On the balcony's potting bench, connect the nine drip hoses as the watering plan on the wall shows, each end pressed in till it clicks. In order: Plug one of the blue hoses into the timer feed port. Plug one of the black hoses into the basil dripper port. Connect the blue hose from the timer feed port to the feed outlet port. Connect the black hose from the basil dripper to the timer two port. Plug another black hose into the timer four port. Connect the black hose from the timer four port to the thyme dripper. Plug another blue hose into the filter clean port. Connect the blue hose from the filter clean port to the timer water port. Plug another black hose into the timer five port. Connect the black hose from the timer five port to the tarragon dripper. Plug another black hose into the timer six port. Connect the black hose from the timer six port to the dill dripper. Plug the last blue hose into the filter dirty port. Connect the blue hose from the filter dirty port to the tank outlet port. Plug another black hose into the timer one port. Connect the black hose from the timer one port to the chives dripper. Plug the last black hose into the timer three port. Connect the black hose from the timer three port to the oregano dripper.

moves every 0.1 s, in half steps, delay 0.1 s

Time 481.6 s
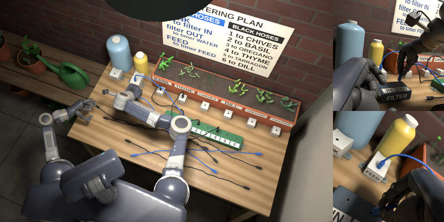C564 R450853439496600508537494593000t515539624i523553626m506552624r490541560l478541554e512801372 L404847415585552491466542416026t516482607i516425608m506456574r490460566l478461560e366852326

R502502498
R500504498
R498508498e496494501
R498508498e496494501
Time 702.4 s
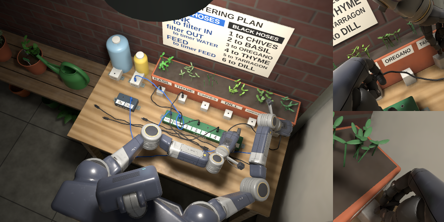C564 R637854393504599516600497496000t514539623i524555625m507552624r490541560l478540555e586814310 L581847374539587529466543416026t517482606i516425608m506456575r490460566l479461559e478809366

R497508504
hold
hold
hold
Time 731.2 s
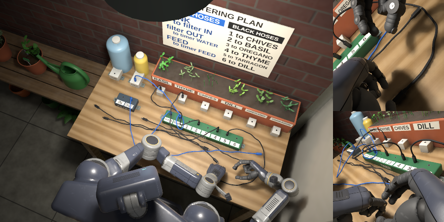C564 R577846335415551489489503599028t515525625i524568625m506568625r490540566l479539559e575840260 L557868334500600500441500419011t517471607i518434608m506457575r490459566l479461559e477823359

hold
L496510499500496500500
L496522497500492500500
R498498500 L496526497500492500500
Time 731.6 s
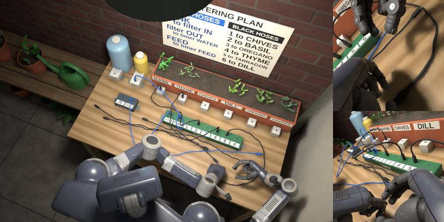C564 R577846335415551489489503599028t515525625i524568625m506568625r490540566l479539559e575840260 L557869334500600500442500418011t517471607i518434608m506457575r490459566l479461559e477823358

L496524499500494500500e503504494
L496522499
L498518498
L498510498
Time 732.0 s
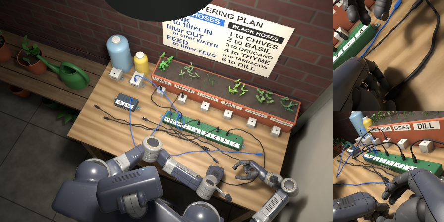C564 R577846335415551489489503599028t515525625i524568625m506568625r490540566l479539559e575840260 L556875334500600500446500416011t517471607i518434608m506457575r490459566l479461559e477825357

hold
hold
Lt500496500i500504501
hold
Li500505500
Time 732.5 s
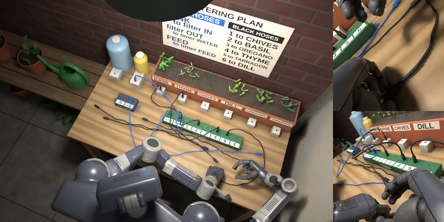C564 R577846335415551489489503599028t515525625i524568625m506568625r490540566l479539559e575840260 L557876334500600500446500416008t517469607i518436608m506457575r490459566l479461559e477825356

Lt500498500i500505500
Li500505500
Lt500498500
Lt500502500i500501500
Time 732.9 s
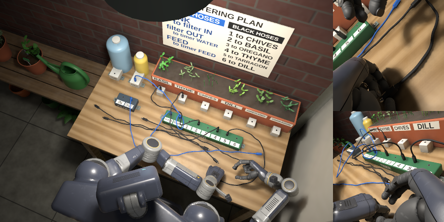C564 R577846335415551489489503599028t515525625i524568625m506568625r490540566l479539559e575840260 L557876334500600500446500416003t517467607i518440608m506457574r490459566l479461559e477825356

Lt500499499i500502499m500500498r500500499l500500499
Lt501498498i501503498m501500497r500500497l500500497
Lt501496498i501504499m501500497
Lm500500497r500500497l500500497
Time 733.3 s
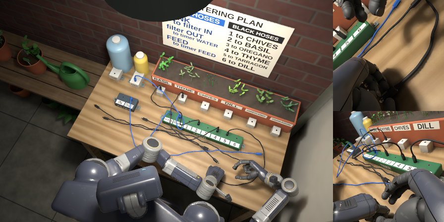C564 R577846335415551489489503599028t515525625i524568625m506568625r490540566l479539559e575840260 L557876334500600500446500416003t517467606i518441607m506457573r490459565l479461558e477825356

Lm500500497r500500497l500500498
Lm500500497l500500498
Lt500497499m500500497r500500497l500499498
Li500503499m500500497l500499498
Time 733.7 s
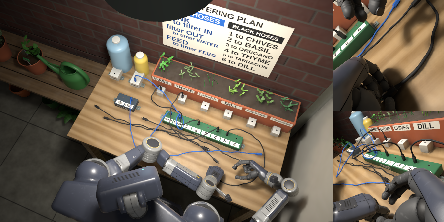C564 R577846335415551489489503599028t515525625i524568625m506568625r490540566l479539559e575840260 L556876334500600500446500416002t518466606i519442607m507457569r490459561l479460555e477825356

R494500499 L496492497500498498500t500494498i500505498m500500497r500499498l500499498
R490500498 L496476499499496496500t501493497i501506498r499499498l500499498
R486500498 L498466500496494487500m500499498
R484502498 L498468500491490476500i501506497m500499498r500499498
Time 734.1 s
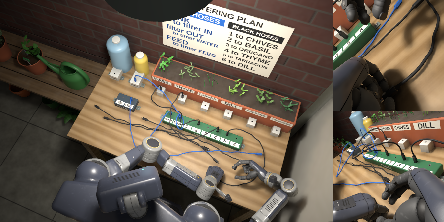C564 R577846335415551489489503599028t515525625i524568625m506568625r490540566l479539559e575840260 L556874334502600500447501415001t518465606i518442607m507457565r490459558l478459553e477825357

R484502498 L496474501490486472500i501507497l500499499
R486502498 L496476501490484470500m500499499e474514512
R486502498 L496478499490484470500r499499499
R486502498 L496484499490484470500
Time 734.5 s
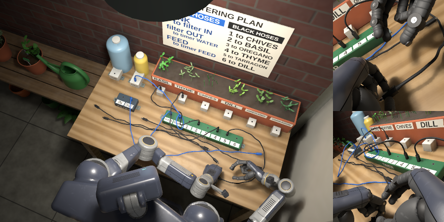C564 R574847335415551489489503599028t515525625i524568625m506568625r490540566l479539559e573842259 L557868334522597494456504410001t518465606i519443607m507455563r490458557l478458551e472828360

R486502498 L496490499490486472500
R486502498 L496492497492488474500
R486502498498500500500 L496494497492486474500
R486502498 L496496497492486474500e480518497
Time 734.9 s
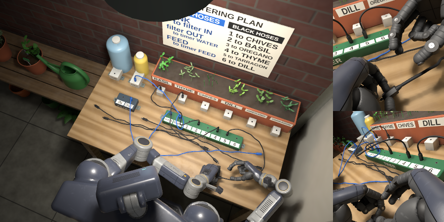C564 R571848335415551489489503599028t515525625i524568625m506568625r490540566l479539559e571843259 L558865334542590491467506406002t518465606i519443607m507455563r489457556l478458551e465833360

R486502498 L498496500492488474500
R486502498 L498496500492488474500
R486502496 L496496497492486474500
R486502496 L496496497492486474500
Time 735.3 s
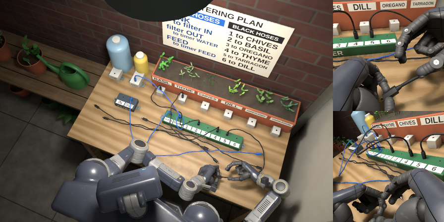C564 R569848335415551489489504599028t515525625i524568625m506568625r490540566l479539559e569845258 L558864333560579491478505403002t518465606i519443608m507455563r489457556l478458551e460838358

R486502498 L498496498492488474500
R486502498 L498498498492488474500e485516490
R486502498 L496498499493488477500
R486502498 L496498499495488481500
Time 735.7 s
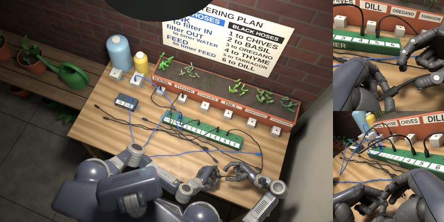C564 R566849334415551489489504599028t515525625i524568625m506568625r490540566l479539559e567846258 L559863333575566493489502401002t518465606i519443608m507455563r489457556l478458551e456842356

R488500498 L498498498496492487500
hold
L498498500
hold
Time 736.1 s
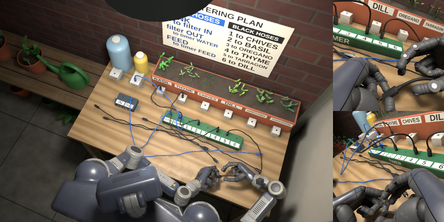C564 R565850334415551489490504599028t515525625i524568625m506568625r490540566l479539559e565847258 L559862333581558496495500400002t518465606i519443607m507455563r489457556l478458551e455844354

hold
R494506499501500494500t500504499m500499500
R490512497503502490500t500508498i499498499m500497499r500500499
R488514496504502488500t500503499i499500500m500499500r500501500
R490514497504500488500t500505499i500498500m500498499r500500499e489502492
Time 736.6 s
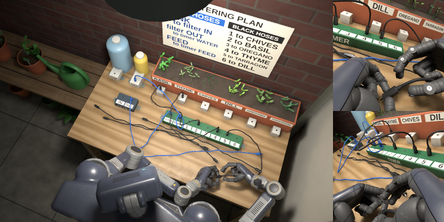C564 R563852334418556491491503600021t515531624i523567625m506566625r490540565l479539559e562848257 L559862333581558496495500400002t518465606i519443607m507455563r489457556l478458551e455844354

R490514497502500488500t501507499i500496500m500497499r500500497l500500497
R490514498502500490500t501510497i500494499m500495498r500500497
R494508499t499496501i500499500m500500501r500500502l500500501
R496502499500500498500t499492502r500500502l500500502
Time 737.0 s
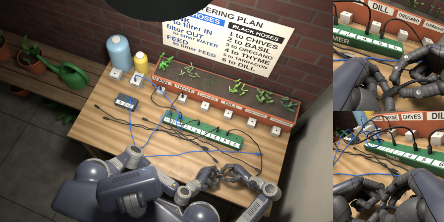C564 R562855333421561491491502600011t516537622i523563624m506563624r490540563l479539557e560849256 L559862333581558496495500400002t518465606i519443608m507455563r489457556l478458551e455844354

Rt499491503r500500502
Rt500496501r500500501l500500501
R498498498t500499500
Rt500507500i500497501m500495500
Rt500506500
